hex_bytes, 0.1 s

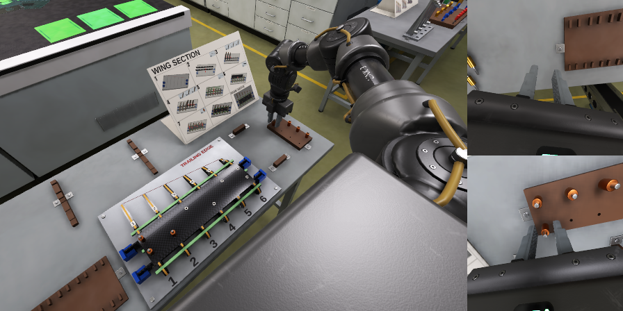R 165 642 672, 0 100 0, 68 0 -74, 28. L -550 546 -109, 0 100 0, 93 0 38, 26. Base. Camera 1519, 0 79 61, 100 0 0

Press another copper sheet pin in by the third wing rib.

800800800800800800BE0800800800800800800C40800800800
